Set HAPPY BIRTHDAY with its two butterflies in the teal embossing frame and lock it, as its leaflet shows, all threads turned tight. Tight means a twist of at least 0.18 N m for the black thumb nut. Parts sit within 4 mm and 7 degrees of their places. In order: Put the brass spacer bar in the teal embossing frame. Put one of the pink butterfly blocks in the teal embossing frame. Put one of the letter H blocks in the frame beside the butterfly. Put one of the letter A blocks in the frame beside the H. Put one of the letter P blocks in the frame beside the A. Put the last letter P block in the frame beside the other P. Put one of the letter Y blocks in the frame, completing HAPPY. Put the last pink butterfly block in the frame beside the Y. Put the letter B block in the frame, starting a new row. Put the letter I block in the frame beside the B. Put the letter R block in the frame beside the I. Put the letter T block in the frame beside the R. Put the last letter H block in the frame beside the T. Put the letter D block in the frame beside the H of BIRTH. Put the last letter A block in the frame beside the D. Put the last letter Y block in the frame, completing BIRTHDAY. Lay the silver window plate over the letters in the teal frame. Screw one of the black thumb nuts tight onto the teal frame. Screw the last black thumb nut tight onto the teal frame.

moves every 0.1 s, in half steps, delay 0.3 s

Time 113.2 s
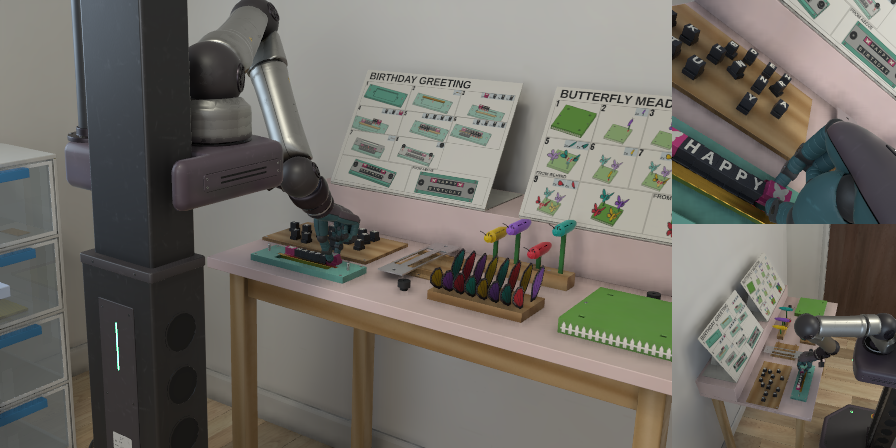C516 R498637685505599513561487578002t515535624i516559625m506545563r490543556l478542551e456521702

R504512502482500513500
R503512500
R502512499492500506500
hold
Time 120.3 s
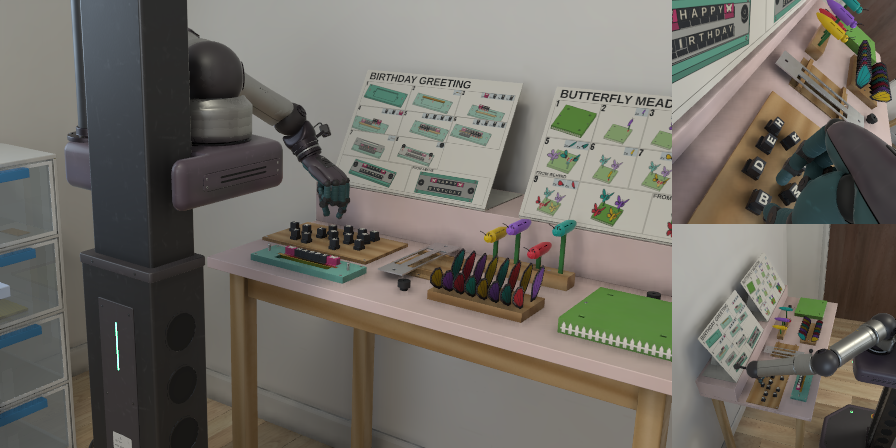C516 R498630743501600501581500442009t515529625i515564625m506544574r490540566l479539559e419535700

R502534499497500500500t500506500i500495500
R500526500
R502518499498500501500t500506500i501495500
Rt500502500
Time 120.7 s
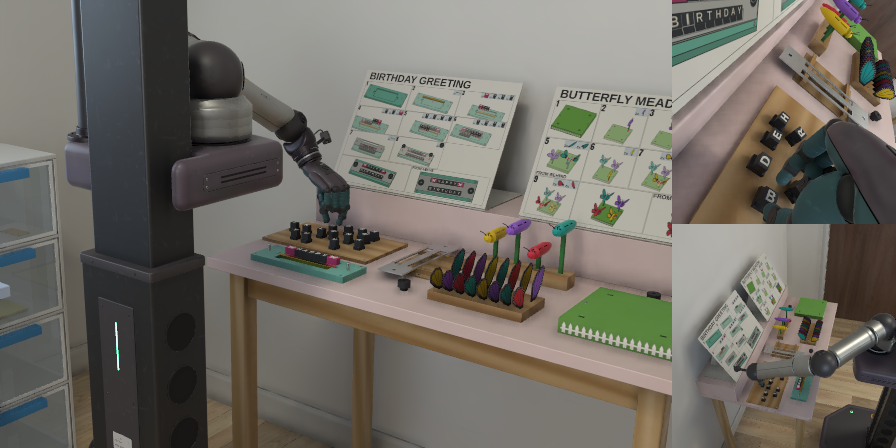C516 R498634743501600500581499441009t515530625i515564625m506544574r490540566l479539559e420538701

Rt501505498i501494498m500500499
Rt501509497i501490497m500500497r500500498l501501498
Rt502512496i502488496r500500497
Rt501512496i502489496m500500497r500500497l501500497
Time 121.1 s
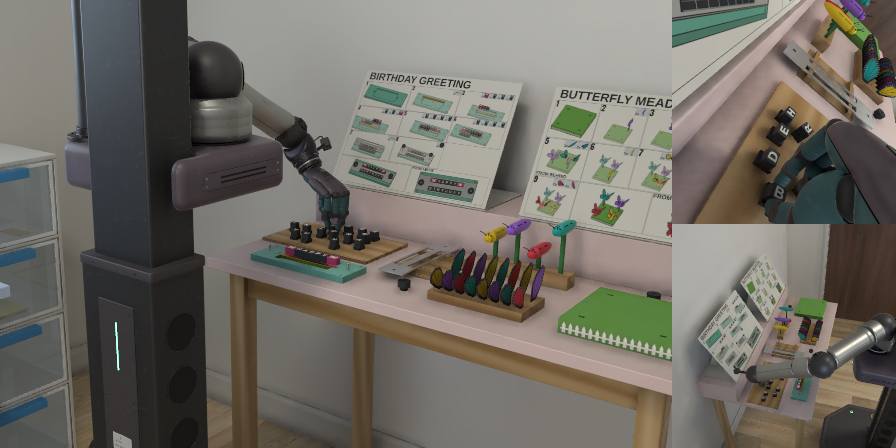C516 R498637743500600499581499441003t515534625i516560626m506544574r490540566l479539559e421541701

Rt501513496i502489496m500500497r500500497l500500497
R500496497m500500497r500500497
R500488497m500500497r500500497l500500498
R500476497m500500497r500500497l500501498
R500464497
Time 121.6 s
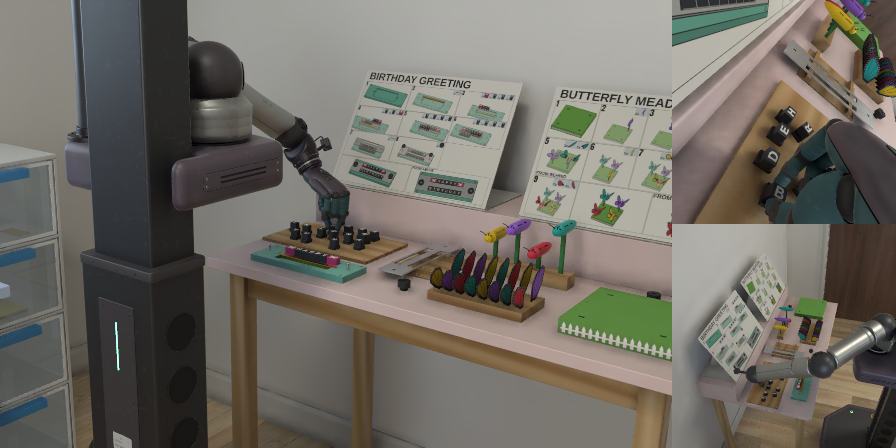C516 R498638743500600499581499441001t515535624i516559625m506544570r490540562l479539556e422541701

R500460497t502512496m500500497r500501498l500501498
R499462498
R500470497500488500500m500500497r500501498l500501498
R500482497500464500500
